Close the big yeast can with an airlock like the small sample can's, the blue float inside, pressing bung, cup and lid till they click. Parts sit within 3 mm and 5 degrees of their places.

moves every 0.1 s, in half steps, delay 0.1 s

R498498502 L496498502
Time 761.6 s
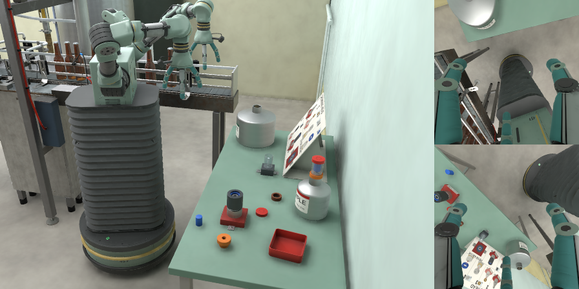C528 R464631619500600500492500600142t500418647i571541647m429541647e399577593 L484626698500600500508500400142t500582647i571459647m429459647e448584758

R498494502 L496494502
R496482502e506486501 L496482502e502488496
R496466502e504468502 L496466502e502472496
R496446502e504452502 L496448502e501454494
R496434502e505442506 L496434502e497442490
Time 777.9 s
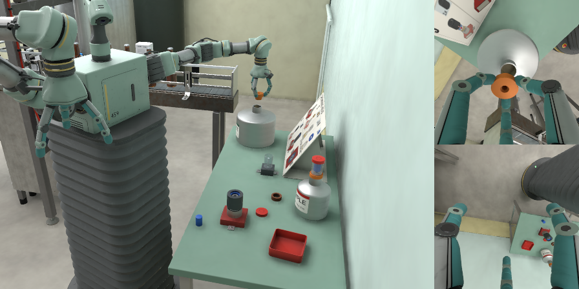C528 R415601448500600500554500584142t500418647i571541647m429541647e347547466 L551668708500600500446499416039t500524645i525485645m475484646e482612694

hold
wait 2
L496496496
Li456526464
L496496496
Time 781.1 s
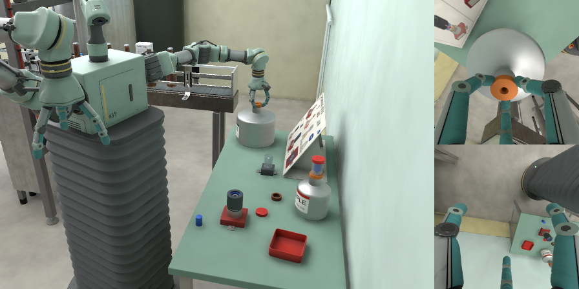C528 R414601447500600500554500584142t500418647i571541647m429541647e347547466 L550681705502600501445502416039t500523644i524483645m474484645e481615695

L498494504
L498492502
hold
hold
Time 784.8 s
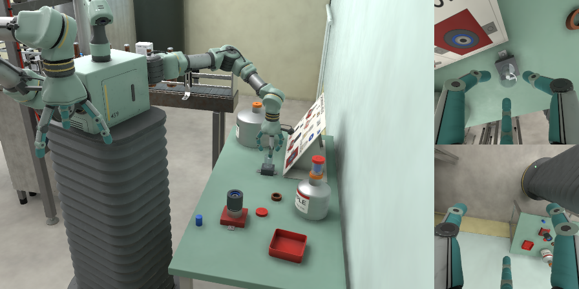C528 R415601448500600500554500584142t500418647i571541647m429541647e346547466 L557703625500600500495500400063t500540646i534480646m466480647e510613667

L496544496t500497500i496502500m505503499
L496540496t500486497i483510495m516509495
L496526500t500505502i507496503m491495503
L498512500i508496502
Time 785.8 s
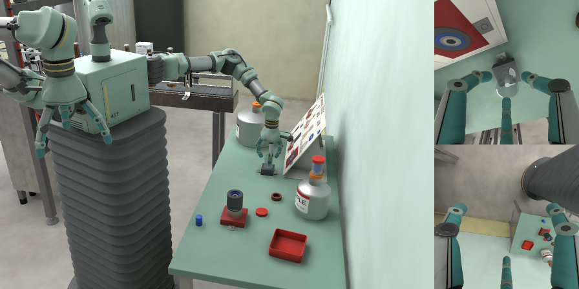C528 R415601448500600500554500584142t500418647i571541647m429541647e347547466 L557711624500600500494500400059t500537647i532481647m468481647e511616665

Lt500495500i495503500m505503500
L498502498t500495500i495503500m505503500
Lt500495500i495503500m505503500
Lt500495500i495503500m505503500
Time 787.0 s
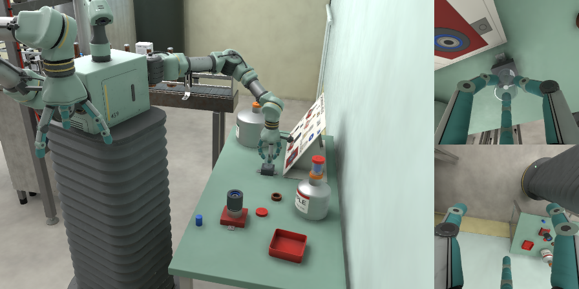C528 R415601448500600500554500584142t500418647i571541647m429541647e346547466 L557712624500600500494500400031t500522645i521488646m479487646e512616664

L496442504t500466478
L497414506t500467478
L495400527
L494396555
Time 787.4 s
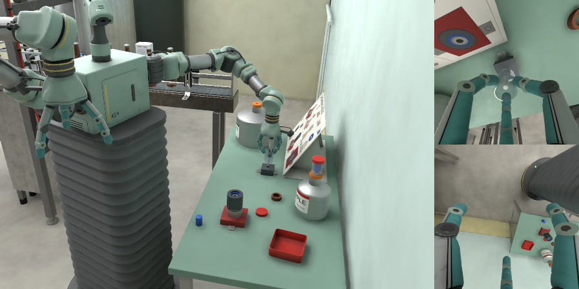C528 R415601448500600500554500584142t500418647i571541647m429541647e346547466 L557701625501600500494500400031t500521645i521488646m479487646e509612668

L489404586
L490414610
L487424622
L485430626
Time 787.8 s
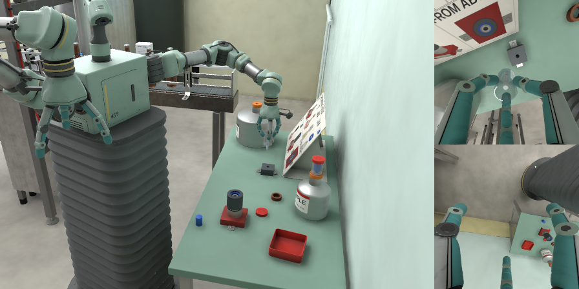C528 R415601448500600500554500584142t500418647i571541647m429541647e346547466 L556688638501600500494500400031t500521645i521488646m479487646e503609677

L486432628
L485434626
L485434626
L485432626
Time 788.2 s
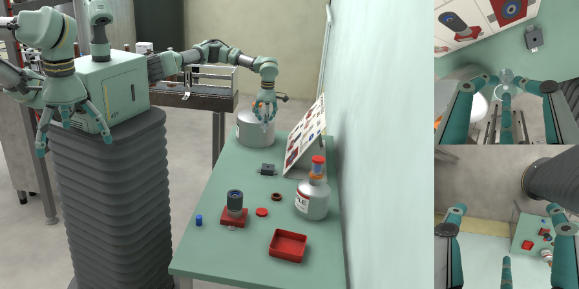C528 R415601448500600500554500584142t500418647i571541647m429541647e347547466 L554677661501600500494500400031t500521645i521488646m479487646e489611689

L486432628
L486432628
L486432628m545525460
L486432628
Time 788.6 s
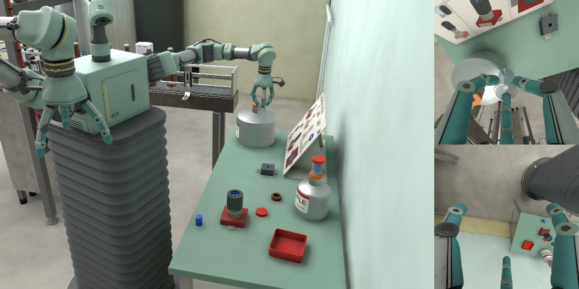C528 R415601448500600500554500584142t500418647i571541647m429541647e347547466 L553666681501600500495500400031t500521645i521488646m479487646e483613694

L485438622e492500503
L486448612500500500500e502498498
L488460594i454524458
L490472574
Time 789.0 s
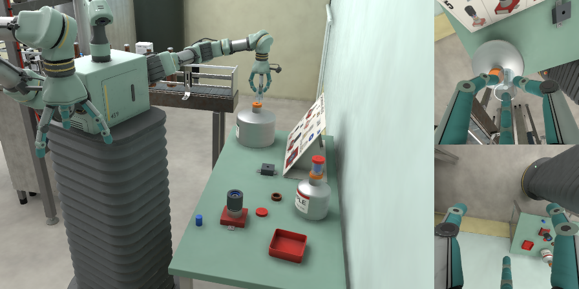C528 R415601448500600500554500584142t500418647i571541647m429541647e347547466 L551658700500600499495499400031t500521645i521488646m479487646e482613695

L493482547
L495488525
hold
hold
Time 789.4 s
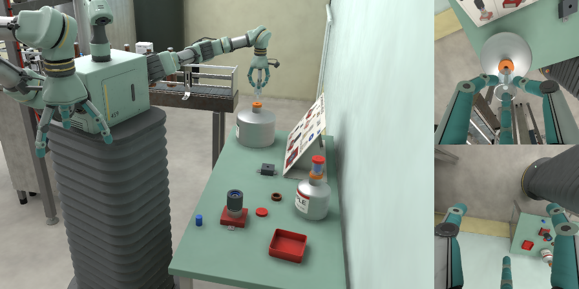C528 R415601448500600500554500584142t500418647i571541647m429541647e347547466 L550656706500600499495499400031t500521645i521487646m479487646e482612694

hold
hold
L498512498
L498524496
L498532496
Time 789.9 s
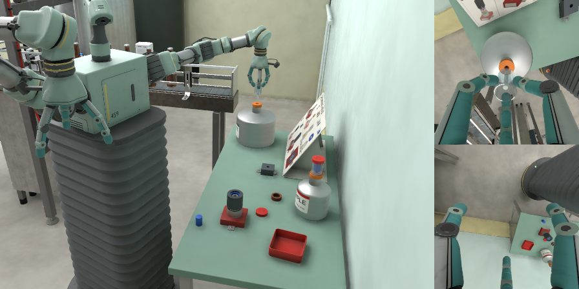C528 R415601448500600500554500584142t500418647i571541647m429541647e347547466 L550657706500600500495500400031t500521645i521487646m479487646e482612694

L496532496
L496532498
L496532498
L496532498
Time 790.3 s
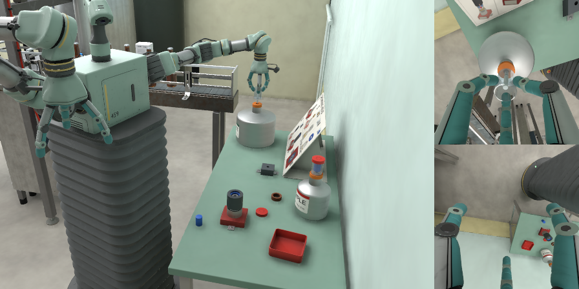C528 R415601448500600500554500584142t500418647i571541647m429541647e347547466 L550663706500600500495500400031t500521645i521487646m479487646e481614695

L496532498
L496532500
L498532500
L498532500
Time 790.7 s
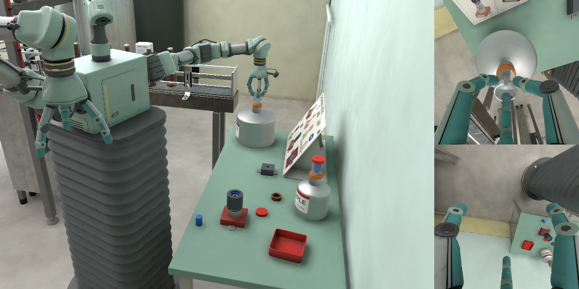C528 R415601448500600500554500584142t500418647i571541647m429541647e347547466 L550668706500600500495500400031t500521645i521487646m479487646e481614695

L496534500t500468479i455524459m545524460
L496536502t500467478i457526461m544526461
hold
hold
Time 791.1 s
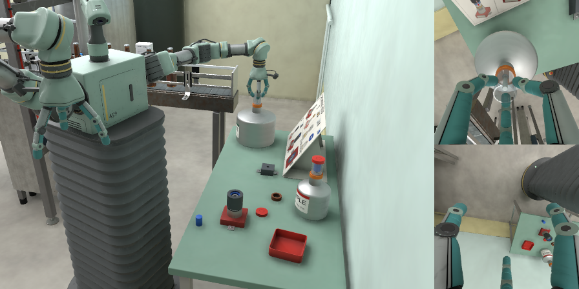C528 R414601447500600500554499584142t500418647i571541647m429541647e347547466 L550670705502600501495501400031t500520644i521486645m479486645e481614695

hold
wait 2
L496518504
L496508504
L498500504
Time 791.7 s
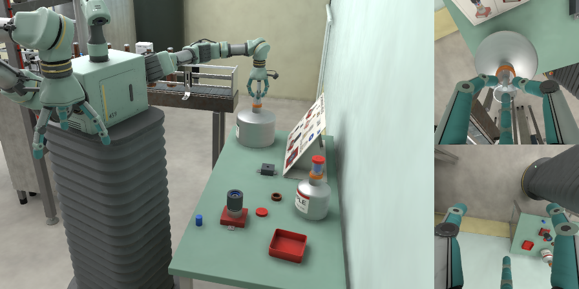C528 R414601447500600500554500584142t500418647i571541647m429541647e347547466 L550669705501600501495501400031t500520644i521486645m479486645e481614695

L498494504
L498492502
hold
hold
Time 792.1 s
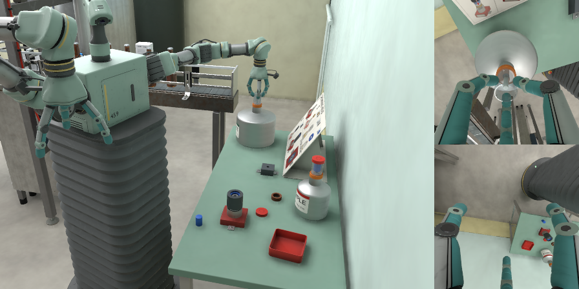C528 R415601448500600500554500584142t500418647i571541647m429541647e347547466 L550669706500600500495500400031t500521644i521488645m479487645e481614695

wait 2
L498498500t500481490i474515485m526515485
L498500500t500499500i499500500m501500500
Lt500501500i501499500m499499500
L498494498t500502500i502499500m498499500
L498470500t500503500i502499500m498499500
L495442494t500508500i507496500m494497500
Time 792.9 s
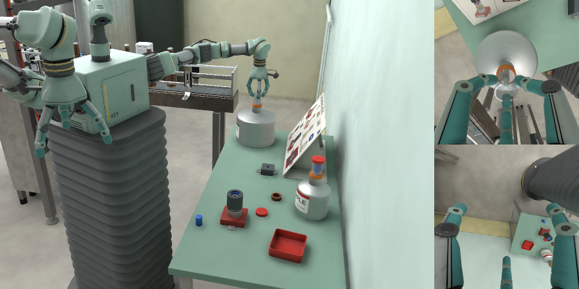C528 R415601448500600500554500584142t500418647i571541647m429541647e347547466 L550669706500600500495500400037t500525645i523486646m476486646e481614695

L487426471t500509501i507496500m493496500e496498500
L474428442m495497500
L460456408t500504501
L451488385
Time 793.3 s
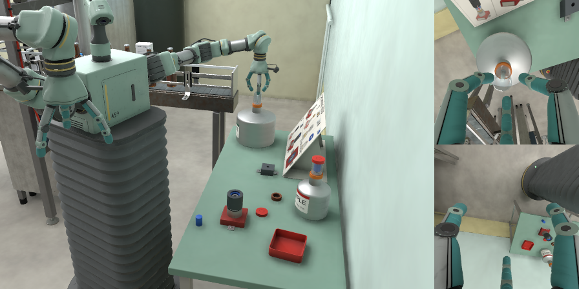C528 R415601448500600500554500584142t500418647i571541647m429541647e347547466 L549659701501600500495500400053t500534646i530482646m470483646e479614697

L446516371
L446532367
L446538367
L446540367e494522501
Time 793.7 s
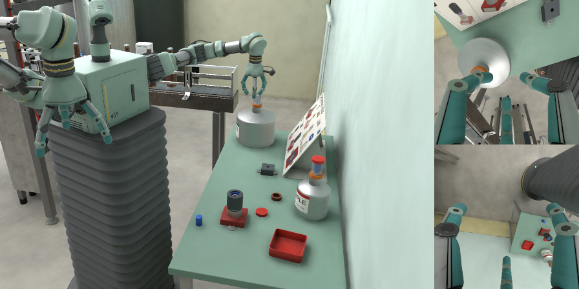C528 R415601448500600500554500584142t500418647i571541647m429541647e347547466 L541661681501600501495501400054t500535646i530482646m469482646e474617699

L443540365e506518495
L445540365e515516490
L445540365
L446540367
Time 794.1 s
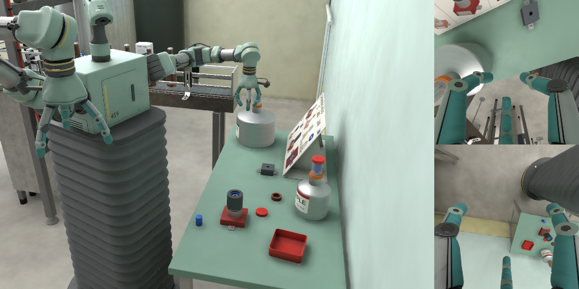C528 R415601448500600500554500584142t500418647i571541647m429541647e347547466 L534667662501600501495501400054t500535646i530482646m469482646e474619699

L446540367
L446540367
L446540367
L446540367
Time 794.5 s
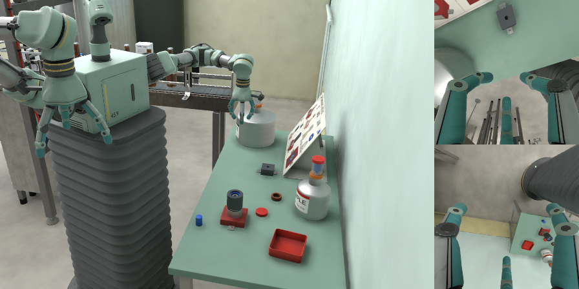C528 R415601448500600500554500584142t500418647i571541647m429541647e347547466 L524675638501600501494501400054t500535646i530482646m469482646e483615694

L446540367
L446540367e603454413
L446540367e607462394
L445542365e609476376
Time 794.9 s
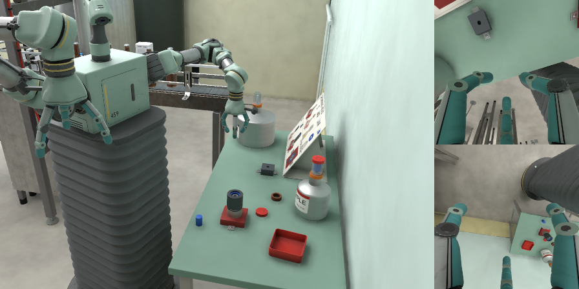C528 R415601448500600500554500584142t500418647i571541647m429541647e347547466 L516681617501600501495501400054t500535646i530482646m469482646e499607681

L445542365e606488362
L445542365
L444542367
L446540367
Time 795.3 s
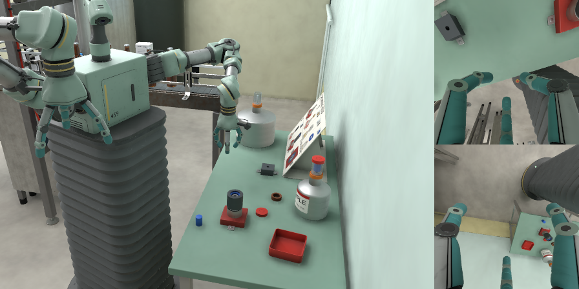C528 R415601448500600500554500584142t500418647i571541647m429541647e347547466 L508688596501600501494501400054t500535646i530482646m469482646e515606658

L446540367
L446540367
L446542367
L446542367
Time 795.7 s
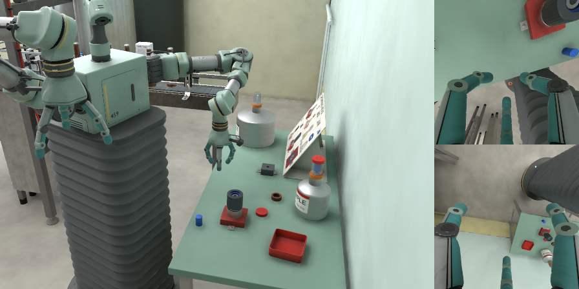C528 R415601448500600500554500584142t500418647i571541647m429541647e346547466 L501694577501600500495500400054t500535646i530482646m469482646e523610639

L446542369e509542338
L446540369e495544340
L448540369e485534345
L448542373e474538352
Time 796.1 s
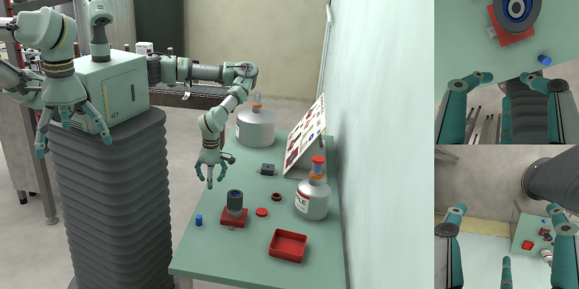C528 R415601448500600500554500584142t500418647i571541647m429541647e346548466 L491702553500600500495500400054t500535646i530482646m469482646e524619606

L454552390e468542373
L462560411
L476558444
L487548469
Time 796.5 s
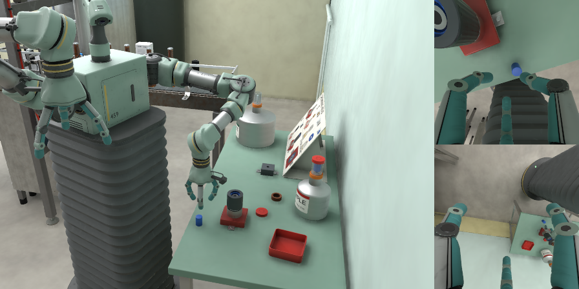C528 R414601447500600500554500584142t500418647i571541647m429541647e346547466 L484711535501600500495500400054t500535646i530482646m469482646e519625588

L495530488
hold
L500504502500500500500
hold
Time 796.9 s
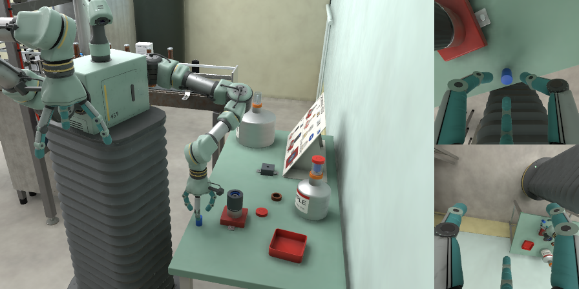C528 R415601448500600500554500584142t500418647i571541647m429541647e346547466 L483716533500600500495500400054t500535646i530482646m469482646e518629586

hold
hold
hold
hold
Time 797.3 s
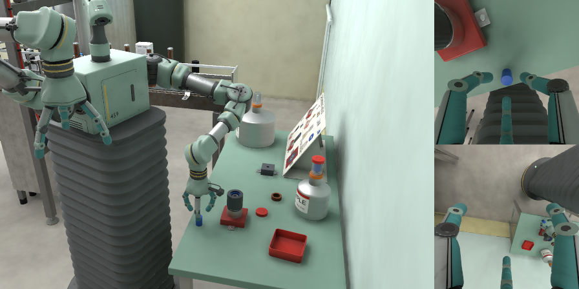C528 R415601447500600500554500584142t500418647i571541647m429541647e346547466 L483716533500600500495500400054t500535646i530482646m469482646e518629586

L501498506
hold
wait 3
L500508502t500496500i497502500m503502500
L498520502
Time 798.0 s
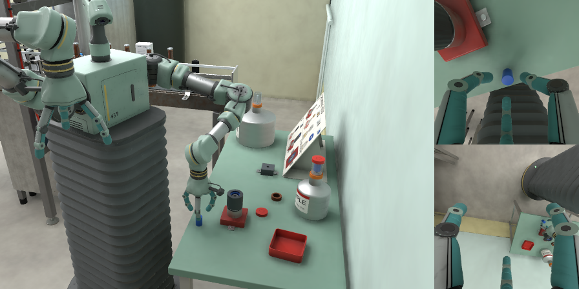C528 R415601448500600500554500584142t500418647i571541647m429541647e346547466 L483716533500600500495500400054t500535646i530482646m469482646e518629587

L498526500t500496500i497502500m503502500
L498524500t500497499i496503499m504502499
L498516500t500486496i483510494m517510494
Lt500496499i496503499m504502499
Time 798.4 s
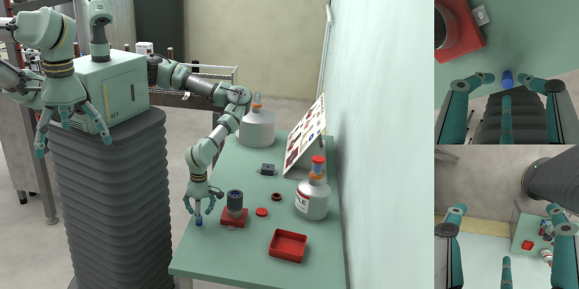C528 R415601448500600500554500584142t500418647i571541647m429541647e346547466 L483720533500600500495500400043t500529646i526485646m474485646e517632586

Lt500489497i487508495m514508495
Lt500508503i508495504m492495504
Li508495503
hold
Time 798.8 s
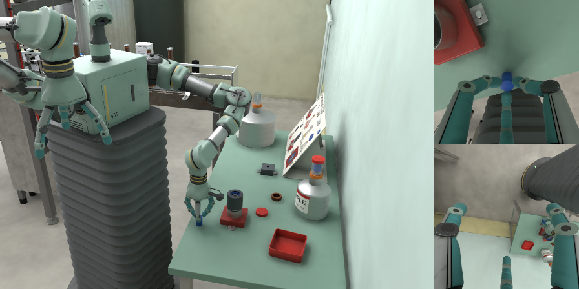C528 R415601448500600500554500584142t500418647i571541647m429541647e346547466 L483721533500600500495500400030t500524645i519489645m481489645e517632586

hold
L498502502t500494500i497502501m504503500
L500504502t500494500m505503500
Lt500494500
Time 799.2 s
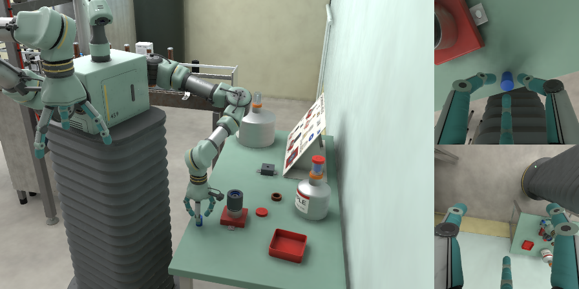C528 R415601448500600500554500584142t500418647i571541647m429541647e346547466 L483722533500600500495500400039t500527647i524486647m476486647e517632586

Lt500494500i495503500m505503500
Lt500494500i495503500m505503500
L498498502t500494500i495503500m505503500
Lt500494500i495503500m505503500
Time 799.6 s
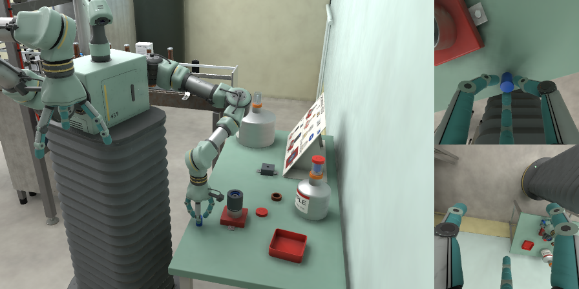C528 R415601448500600500554500584142t500418647i571541647m429541647e346547466 L483722533500600500495500400027t500520647i519489647m481489647e517633586

Lt500496500i497502500m503502500
Lt500497498i495503497m505503497
Lt500494496i490506494m509505494
Lt500491495i487507493m512507493
